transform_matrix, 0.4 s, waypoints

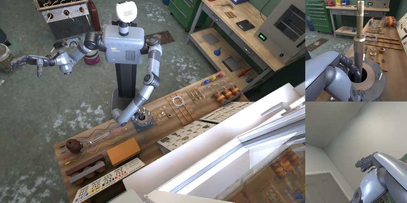R 454 -463 629, 98 -8 17, -15 -89 43, 96, tips 17 -13 122, 29 106 123, 6 107 125, -18 107 121. L 512 119 118, 30 49 -82, 89 -46 5, 17, tips 16 -22 124, 25 -68 125, 6 -44 75, -13 -40 66. Base. Camera 987 67 1344, -46 13 -88, 4 99 12
right matrix: -0.118 -0.149 0.982 0.454 0.449 -0.890 -0.081 -0.463 0.886 0.431 0.172 0.629; gripper: 0.096; thumb: 0.017 -0.013 0.122; index: 0.029 0.106 0.123; middle: 0.006 0.107 0.125; ring: -0.018 0.107 0.121
left matrix: 0.353 0.885 0.303 0.512 0.740 -0.462 0.489 0.119 0.573 0.051 -0.818 0.118; gripper: 0.017; thumb: 0.016 -0.022 0.124; index: 0.025 -0.068 0.125; middle: 0.006 -0.044 0.075; ring: -0.013 -0.040 0.066
base: 0.000 0.000 0.000

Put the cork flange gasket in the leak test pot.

right matrix: -0.118 -0.149 0.982 0.453 0.450 -0.889 -0.081 -0.461 0.885 0.433 0.172 0.629
left matrix: 0.372 0.886 0.275 0.512 0.728 -0.463 0.506 0.122 0.576 0.012 -0.817 0.127; gripper: 0.019; thumb: 0.017 -0.025 0.124; index: 0.026 -0.077 0.126
